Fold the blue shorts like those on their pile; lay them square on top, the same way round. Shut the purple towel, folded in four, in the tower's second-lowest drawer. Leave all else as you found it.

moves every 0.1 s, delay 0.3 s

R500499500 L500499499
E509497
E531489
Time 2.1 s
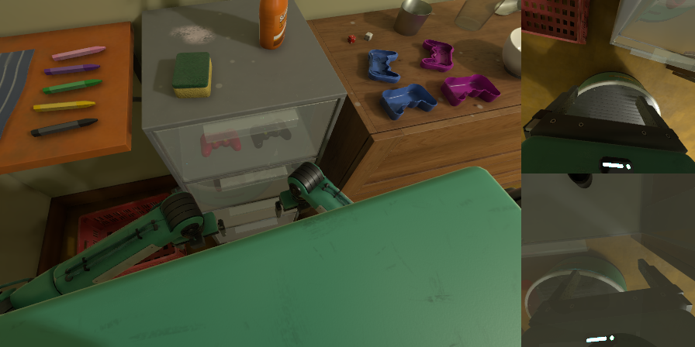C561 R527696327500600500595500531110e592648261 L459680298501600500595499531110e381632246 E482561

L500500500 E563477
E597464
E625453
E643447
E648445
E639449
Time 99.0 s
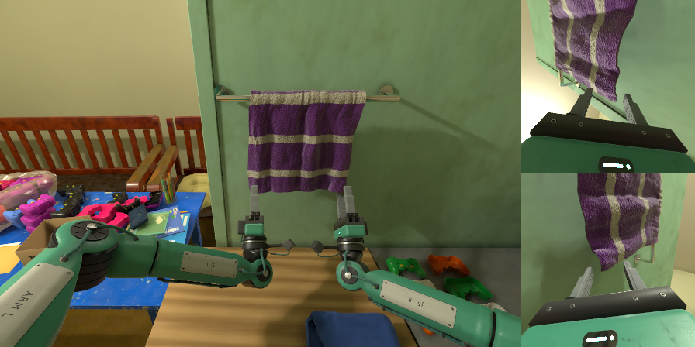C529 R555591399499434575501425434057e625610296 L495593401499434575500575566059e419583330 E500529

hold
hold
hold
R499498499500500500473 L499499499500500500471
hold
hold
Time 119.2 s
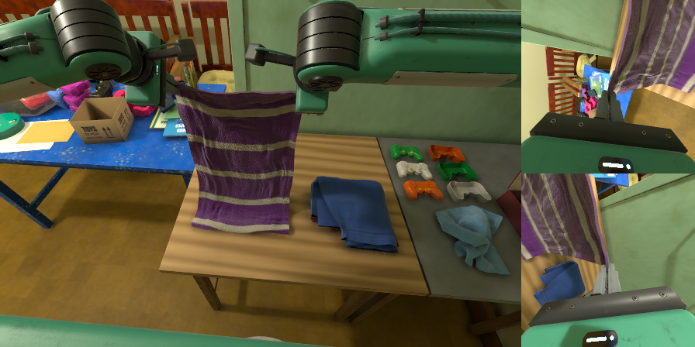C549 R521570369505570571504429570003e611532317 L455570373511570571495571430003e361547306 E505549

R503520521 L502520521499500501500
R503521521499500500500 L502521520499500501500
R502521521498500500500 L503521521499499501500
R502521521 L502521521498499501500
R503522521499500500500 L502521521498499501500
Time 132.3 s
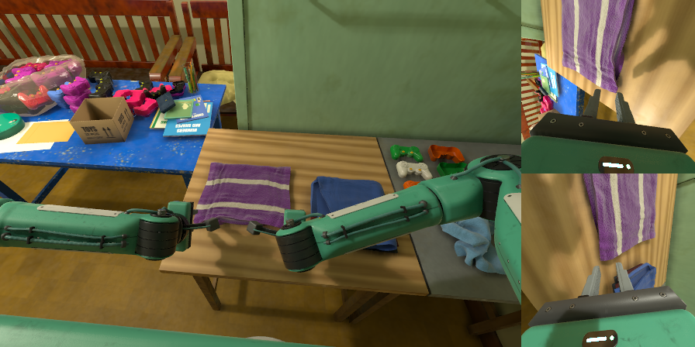C549 R519651337505578563506437578030e605585320 L453651342505578563494563422030e361584300 E505549

R494491495493512502503 L508490520493512501503
R494491495493512502500 L509490519493512502500
R494492496493512502500 L510491519493513502500
R493493497494512503500 L510493519493513502500
R493494498494513503504 L510494519494513502504
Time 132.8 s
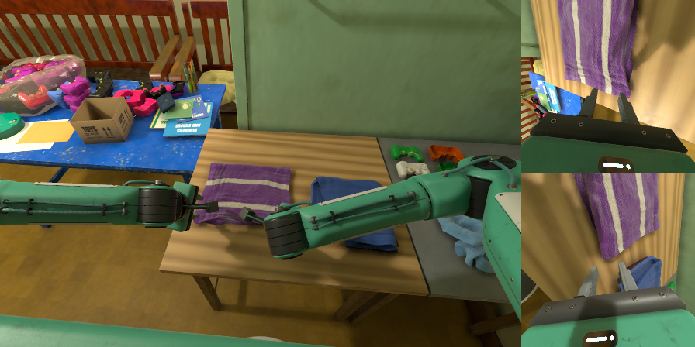C549 R516647335514585552523447581039e599587322 L456647352514585551477553419039e361575304 E505549

R493495499494513504500 L510494518494513503500e512487516
R492496499495512504500e490501503 L510495518495513503500e514487517
R491498499495512504500e489493506 L512496518495513503500
R491498500496513504504e489492506 L511498517495513503504
R491499500496513504500e491495505 L512498517495513504500
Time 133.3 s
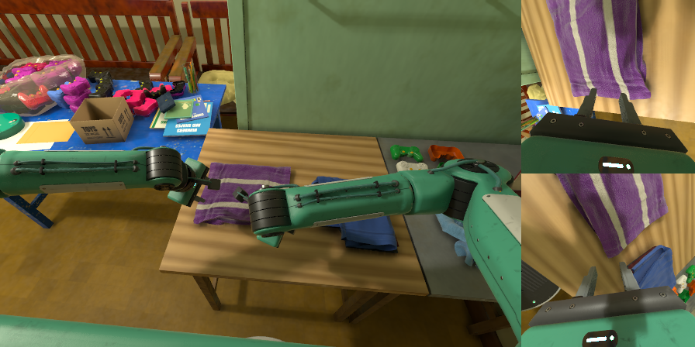C549 R512644335519591537544458579043e594590322 L461644363521591537456542421043e366568311 E505549

R491499501496513504500e492497504 L512499516496513504500
R491500502496513504500 L513499516496513504500
R490500503496513505503 L512499516496513504503
R490501503497513505500 L513500515496513504500
R490501505498514505500 L513501515497514504500
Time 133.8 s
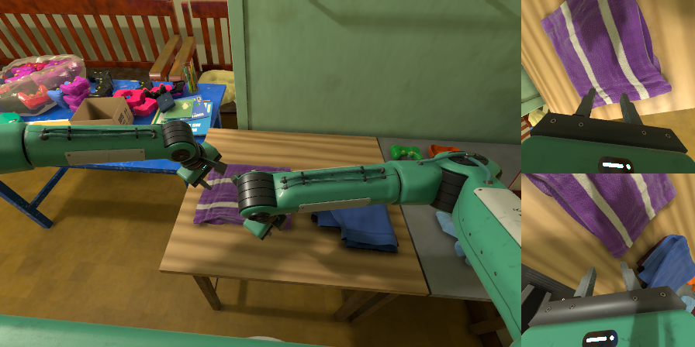C549 R507644335520594527562467571047e590588325 L466644371522594525437533429047e373565318 E505549

R490502504497514505500 L513502515497514505500
R490503505497513505500 L513502514498514505500
R489503507498513505500 L513502514498513505500
R489504507499513505504 L513503513498513505504
R489504508499514505500 L513504512498514505500
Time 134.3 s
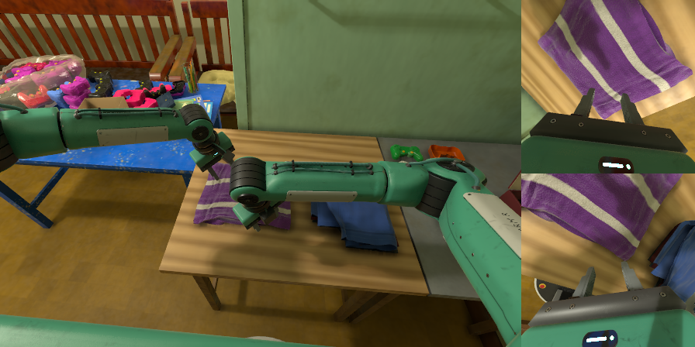C549 R502645337517597516580477555050e586592324 L472645380519597513420523445050e385565326 E505549

R489504509499514506500 L513505512498514505500
R489505509500514506500 L514505512499514505500e531502513
R490506510500514505500 L514506512499514505500e530502511
R490507510500514505500 L513506511499514505500e530504510
R489507512501514505503 L513507510499514504500e530506509
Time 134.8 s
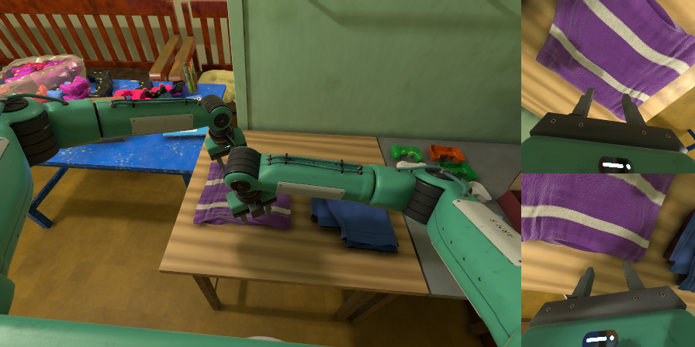C549 R495647341511599509593486534054e582597323 L479647387513599504407513466054e398566333 E505549

R489508513501514505500 L513507510500514504503
R489509513501514504500 L512508510501515505500
R490510513501515504500 L512510510501515505500
R492507511502512504500 L510507507500511503500
R497504505501506502500 L505503503500505502500
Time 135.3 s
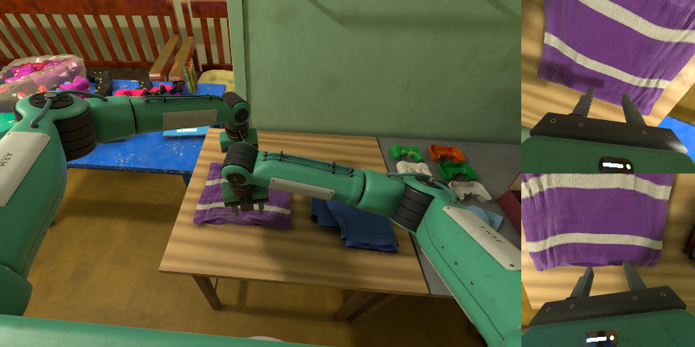C549 R489651348504600507600495509057e578602321 L485651394505600500400505491054e412568338 E505549

hold
hold
hold
hold
R498503500 L501504499
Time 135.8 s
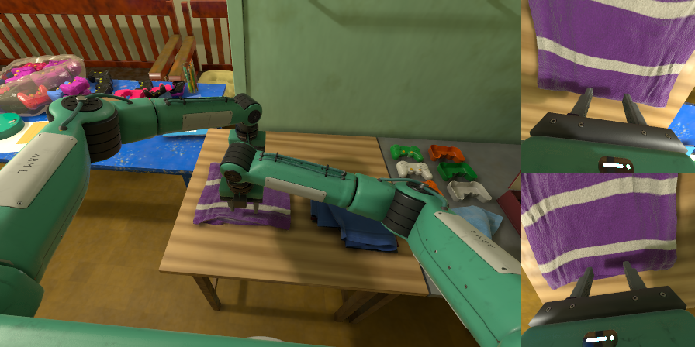C549 R486655352501600508600500493057e575605320 L489654397500600500400500507057e421570340 E505549

R496508500 L501509499
R495510499 L501511498
R495509499 L501509499
R496508499e496501500 L501507499
R498508499e498500500 L501507499
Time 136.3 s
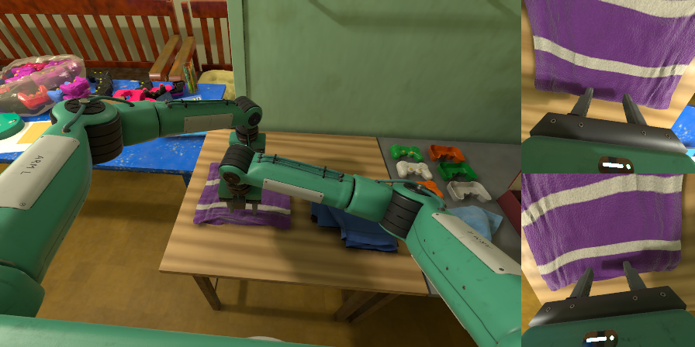C549 R485657352501600508600500493057e574606320 L489657397500600500400500507057e421571340 E505549

R500507499 L501507498
R500506499 L501506498
R501506499500500500497 L500505499
R501505499500500500496 L500504500
R501505499 L500504500500500500497
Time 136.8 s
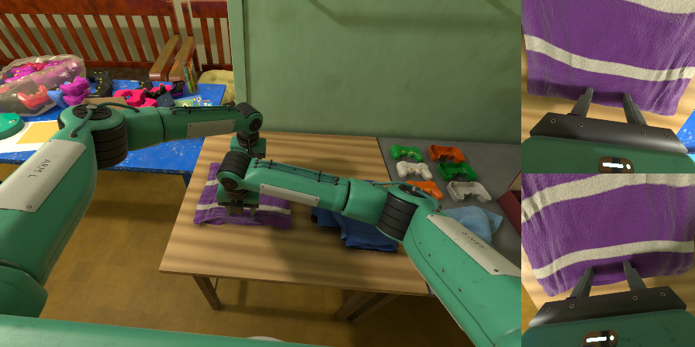C549 R483662352501600508600500493057e572607319 L490661397500600500400500507057e423574339 E505549

R500505499500500500503 L500504499
hold
R501504499
hold
hold
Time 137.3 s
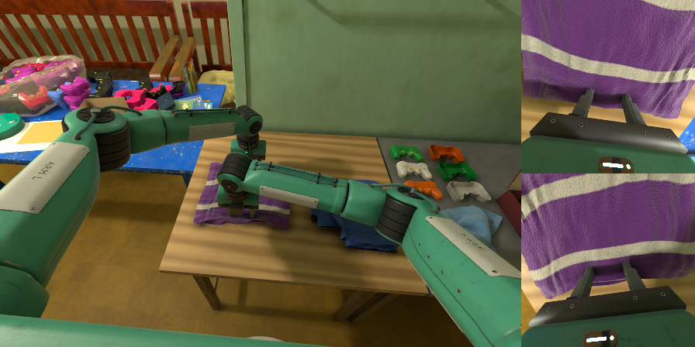C549 R483663353501600508600500493056e572608319 L490663398500600500400500507054e423576340 E505549

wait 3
R501503499500500500490 L500501499500500500492
R501503499500500500490
R501503499500500500490
hold
R501503499500500500490 L500501499500500500492
hold
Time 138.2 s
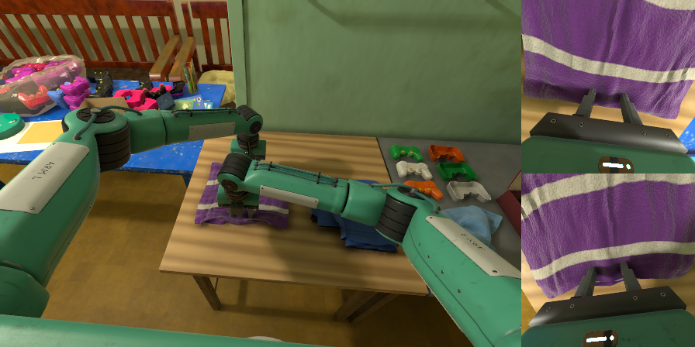C549 R483663353501600508600500493046e572608319 L490663398500600500400500507046e423576340 E505549

R501503499500500500509
hold
hold
hold
R501503499500500500490 L500502499500500500491
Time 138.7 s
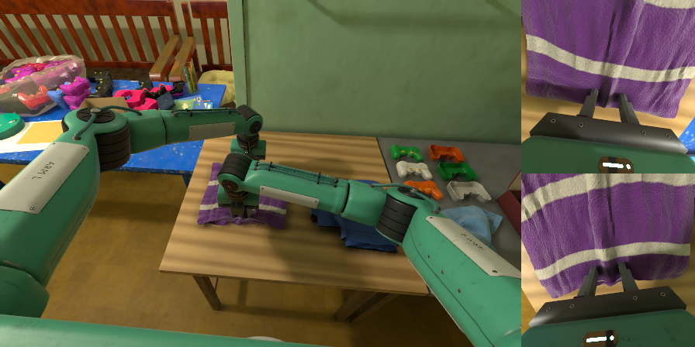C549 R483663353501600508600500493039e572608319 L490663397500600500400500507038e423576340 E505549

R501503499500500500490
hold
hold
R501503499500500500492 L500501499500500500492
hold
R501503499500500500490 L500502499500500500490
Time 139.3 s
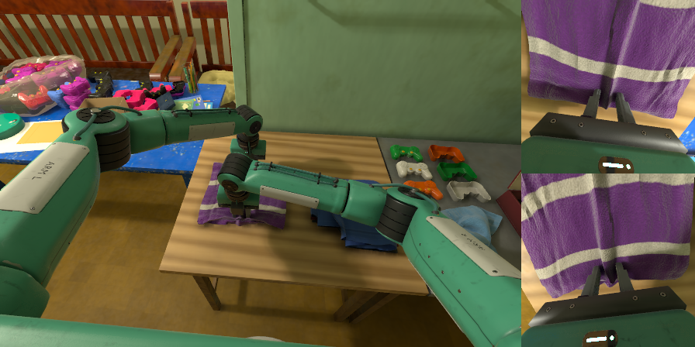C549 R483663353500600508600500493030e572608319 L490663398500600500400500507030e423576340 E505549

R501503499500500500490 L500502499500500500490
R500504498499500500493 L499502499500500500492
L499502499500500500492
R500504498500500500495 L499502499501500500495
R501504498500500500495 L499502499501500500495
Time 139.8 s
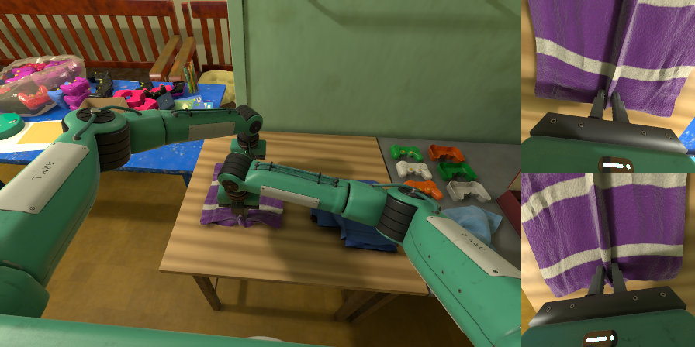C549 R483663353500600509600500493011e572608319 L490663398500600500400500507010e423576340 E505549

R501504498499500500495
R501504498499501500495
R501504498500501499495
hold
R500504498499500500500
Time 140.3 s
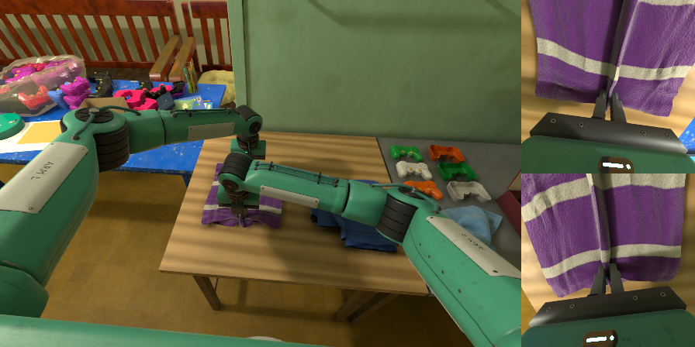C549 R483663353500600508600500493009e572608319 L490663397500600501400500507009e423576340 E505549

hold
hold
R500493497 L499491499
R500482496 L499480498e497487502
R500474496 L499473497
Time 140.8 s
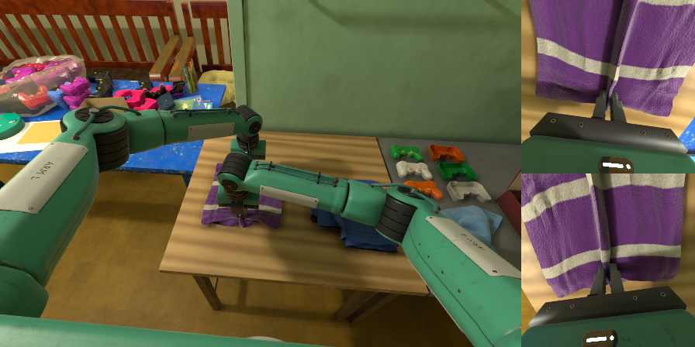C549 R483663353501600508600500493009e572608319 L490663397500600501400500507009e423576340 E505549

R499472495 L500471495
R499473494 L500472495500500500500
R498475493 L498474495
R498477493 L498476494
R497479492e498490505 L498477493
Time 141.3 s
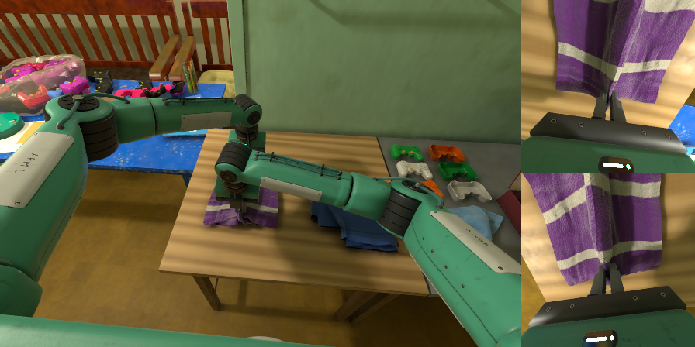C549 R483651351501600508600500493009e573604321 L489651396500600501400500507008e419568340 E505549

R495480490 L496478491
R493480488 L494478489
R489480484500500501500 L490479485500500501500e484486496
R486480481 L486479482e482484496
R482481477500500501500e486492505 L483480478500500501500
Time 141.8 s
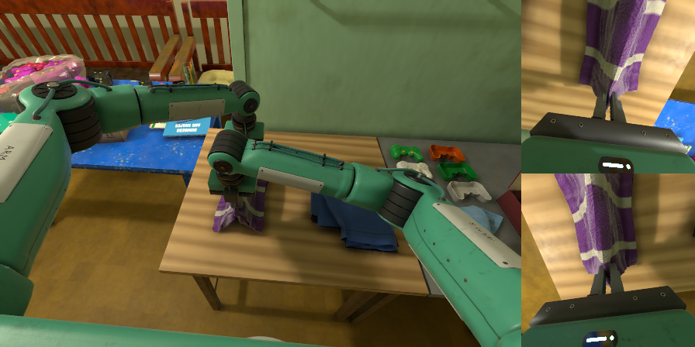C549 R481641347501600508600500493009e571600323 L487641392500600500400500507008e413562339 E505549

R480483476e486483508 L480481477500500501500
R478484475500500502500e485484506 L478482476500500502500
R478487475e484493503 L478486476500500502500
R479490476499500503500e483492503 L479489477500500502500
R480494478e485487505 L479492479500500502500
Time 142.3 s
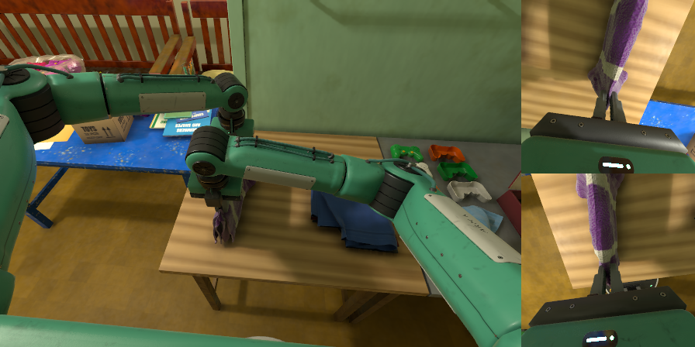C549 R472632336499600509600502493009e564594326 L478632381498600500400498508008e401554335 E505549

R480496480500500502500e485491503 L480495481501500502500
R480498482500500502500e484498500 L480498483501500503500
R480499482499500503500e484504497 L480498483
R480500482499500503500 L480498483500500502500
R480500482500500503500 L480499484500500503500
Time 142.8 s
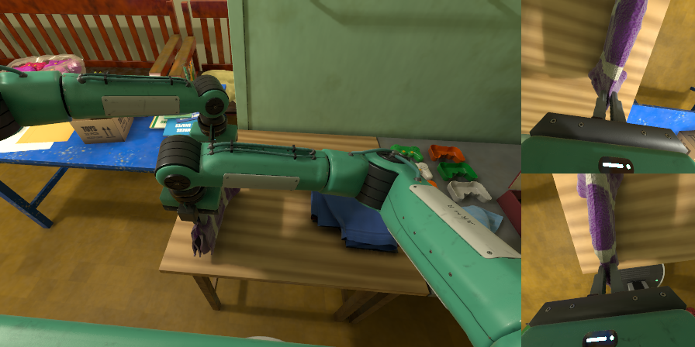C549 R462629326496599509600505493009e557590328 L468629371495600501400495508008e391551330 E505549

R480500483 L479499484
R479500484500500503500 L479498485501500503500
R478499484500500503500 L478498485501500503500
R478499484500500503500 L478498485501500503500
R478499485500500504500 L478498486501500503500
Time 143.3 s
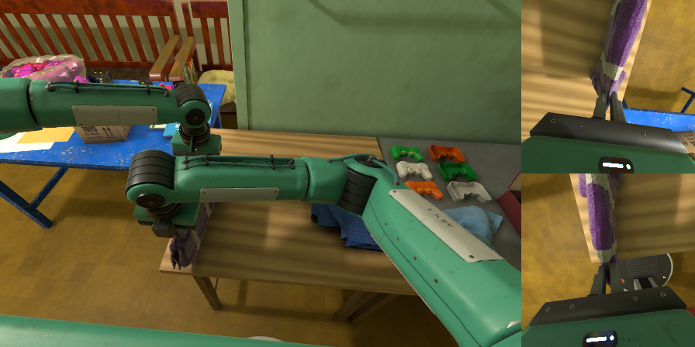C549 R451629318492599509599508493009e548591326 L457629363491600500401491508008e382550325 E505549

R477500486500500504500 L477498486500499503500
R479500487500500503500 L478499487500499503500
R487499491500500502500 L486499492501500503500
hold
R501499499
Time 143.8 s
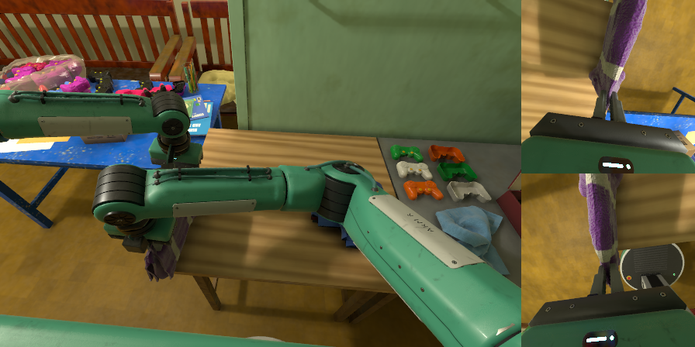C549 R438629310487599509599513493009e536593323 L445629355487599501401487507008e371550316 E505549

L502498500
hold
hold
hold
hold
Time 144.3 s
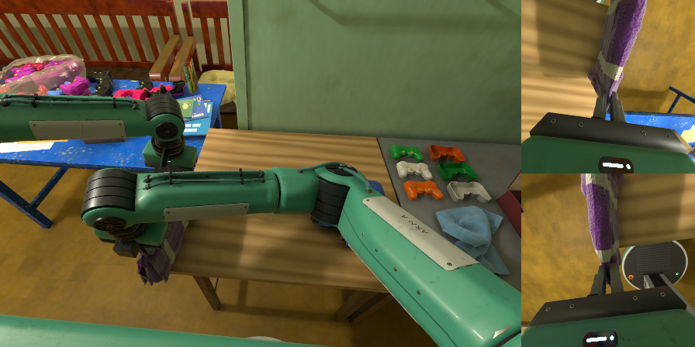C549 R437629309487599510599514493009e534593322 L443629355485599501401485507008e370550315 E505549

hold
hold
hold
hold
hold
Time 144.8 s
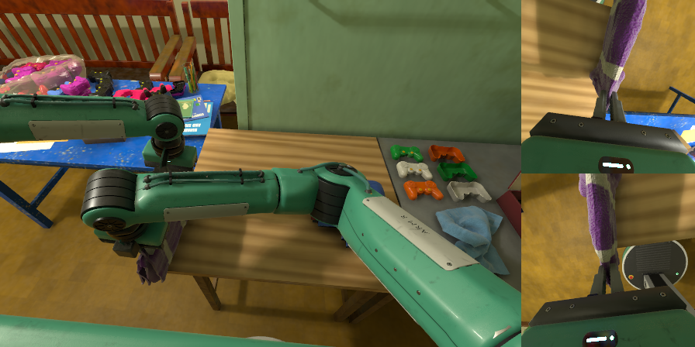C549 R437629309487599510599514493009e534593322 L443629355485599501401485507008e370550315 E505549

hold
hold
hold
hold
hold
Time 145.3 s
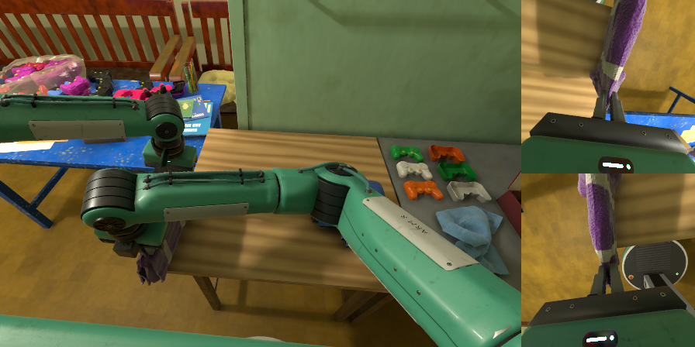C549 R437629309487599510599514493009e535593322 L443629355485599501401485507008e370550315 E505549

hold
hold
hold
hold
hold
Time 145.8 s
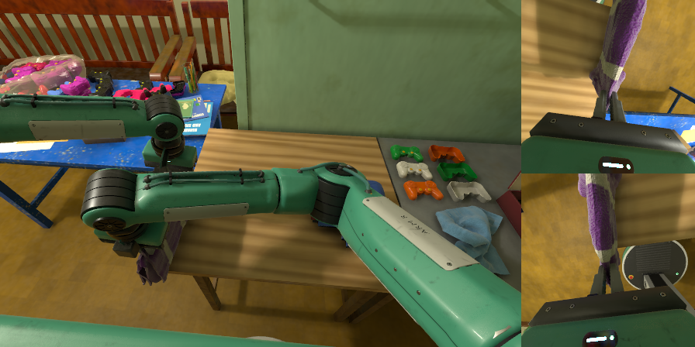C549 R437629309487599510599514493009e535593322 L443629355485599501401485507008e370550315 E505549

hold
hold
hold
hold
hold
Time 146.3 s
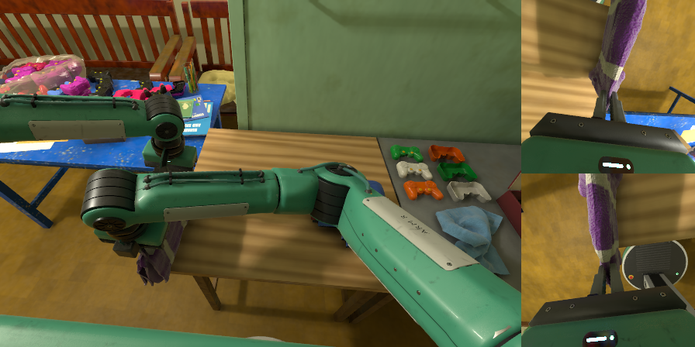C549 R437629309487599510599514493009e535593322 L443629355485599501401485507008e370550315 E505549

hold
hold
hold
hold
hold
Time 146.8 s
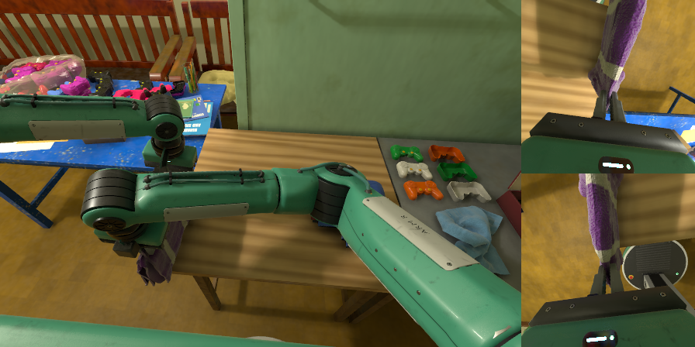C549 R437629309487599510599514493009e535593322 L443629355485599501401485507008e370550315 E505549

hold
hold
R506505499500500503500 L506504499501500502500
R511511498500500505500 L511510499501500504500
R515514498500500506500 L515512499501500506500
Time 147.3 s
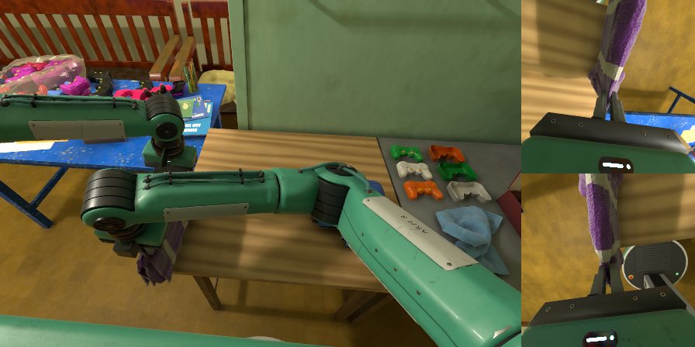C549 R437629309487599510599514493009e535593322 L443629355485599501401485507008e370550315 E505549

R516512498500500506500 L516511499501500506500
R516511497500500506500e525510501 L516511498501500505500
R516511497500500506500 L516510498501500505500e524501517
R517509497500500505500 L517508498501500506500
R519508497500500506500 L519507498501500506500
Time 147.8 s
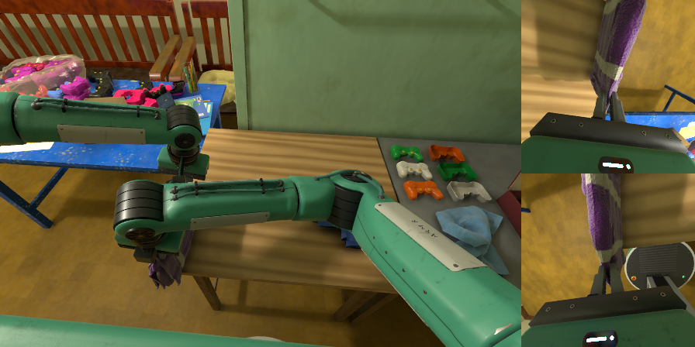C549 R443635309479597510597522493009e543598322 L449634354478598502403478507008e377552321 E505549

R520507497501500506500 L520507498501500506500
R521506497501500506500 L521506498501500506500
R523505496500500506500 L523504497501500506500
R525505496500500506500 L525504497501500506500
R526504496500500506500 L527503497501500506500
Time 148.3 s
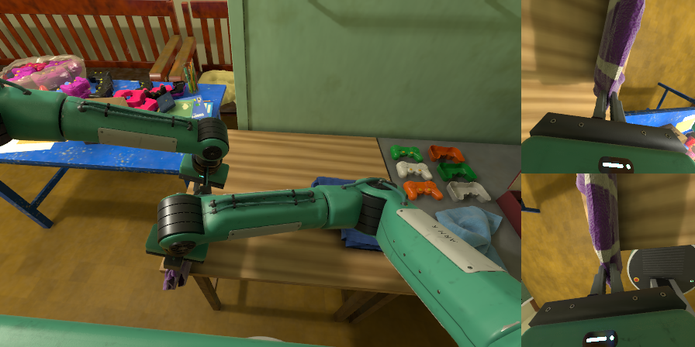C549 R453640308469594511594532493009e560605321 L459640353468595502406468507008e392554331 E505549

R526504496500500506500 L527503497501500506500
R526504496500500506500 L526503497501500506500
R525504497501500506500e538505490 L525503497501500506500
R524504497501500506500e536504490 L524503498501500506500e536503509
R522505497500500505500 L523504498501500506500
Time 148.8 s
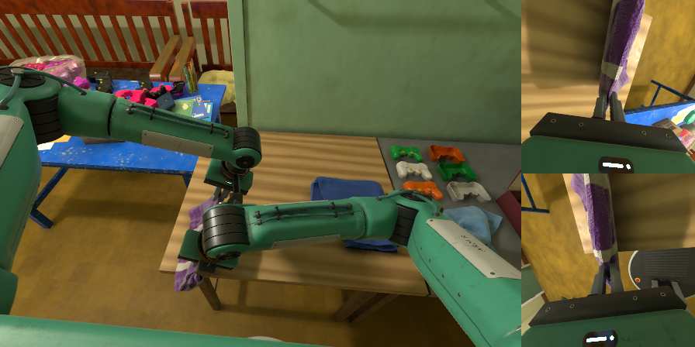C549 R464643307460591511591541493009e574609318 L470642352459591503409459507008e405556337 E505549

R520506497500500505500 L521505498501500505500
R518506497500499505500 L518506498501500504500
R518507497500499504500 L517507498500500504500
R517507497500500504500 L517507498500500504500
R516508497501500504500 L516507498501500504500
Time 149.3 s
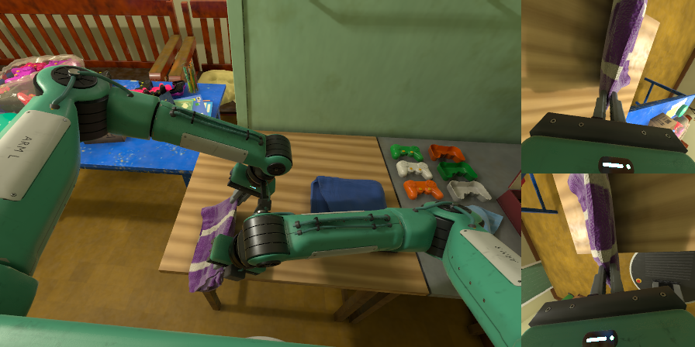C549 R475645306452587512587549493009e591611313 L482644351451587504413451506008e422558341 E505549

R515508498501500504500 L515508498501500503500
R513509498500500503500 L513508498501501503500
R512509498500500503500e520498488 L512508499501501503500
R511509498500500503500 L511508499501500503500
R510509498500500503500 L510509498500500503500
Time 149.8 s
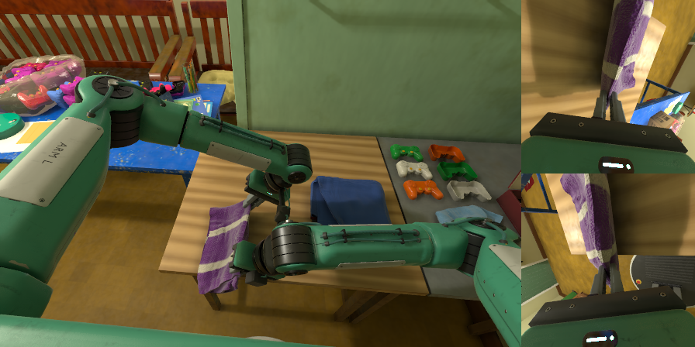C549 R484649306447584513584554494009e605613305 L490649351446584504416446506008e434563342 E505549

R509510497500500503500 L509510498500500503500
R509509498500500503500 L508509499501500503500
R508510498500500503500 L508509499
R506509499 L506509499501500502500
R503506499 L503506499
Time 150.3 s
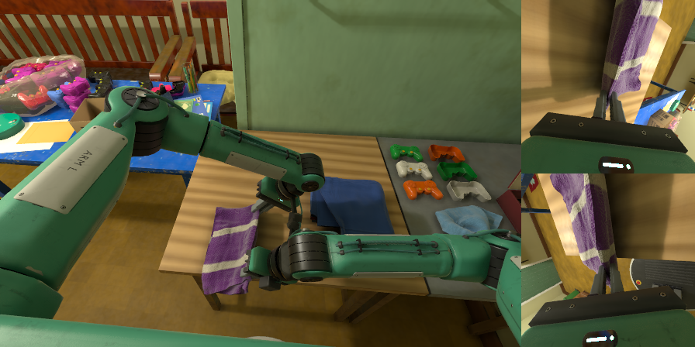C549 R490655305442581513581559494009e615614297 L496655350441581504419441506008e445568342 E505549

hold
hold
R499499498
hold
hold
